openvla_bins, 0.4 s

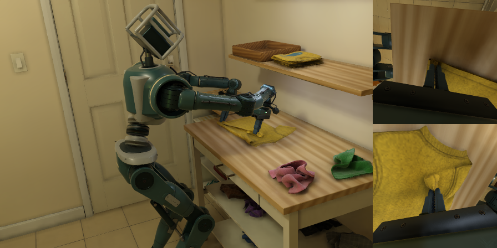R 347 38 1931, -23 95 20, -65 0 -76, 4. L 200 -21 2148, -31 93 18, 89 21 41, 4. Base. Camera 1524, -9 -94 -33

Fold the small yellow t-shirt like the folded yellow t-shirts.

128 129 128 128 127 128 7 128 128 128 128 128 128 8 128 128 128
